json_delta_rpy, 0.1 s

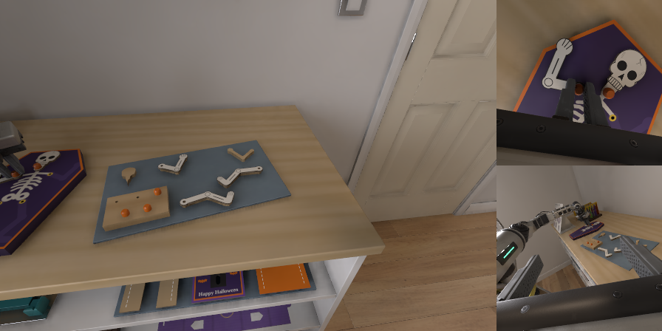R 385 -232 313, 3 100 -7, 99 -4 -11, 110. L 425 648 40, 22 25 -94, 75 -66 0, 13. Camera 124 19 401, 76 17 -63, 21 -98 0

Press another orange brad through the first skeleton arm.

{"left": {"grip": 0.00}}
